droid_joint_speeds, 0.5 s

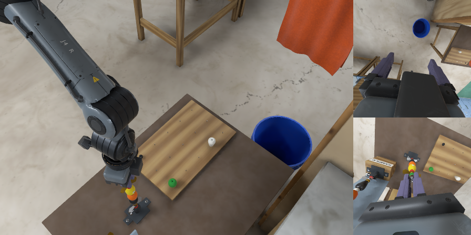R joints -50 107 22 88 -61 12 71, 403 -592 266, 1 0 -100, -49 87 0, 12. L joints 139 -9 129 78 74 52 -149, 541 374 592, 0 0 -100, 0 -100 0, 94. Torso joints 647. Base. Camera 710 -742 1040, -37 40 -84, 74 68 0

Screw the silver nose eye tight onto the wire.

[-0.05, -0.02, 0.08, -0.01, -0.04, -0.01, 1.96, 0.93, 0.00, 0.00, 0.00, 0.00, 0.00, 0.01, 0.00, 0.00, -0.002, 0.000, 0.000, 0.000]
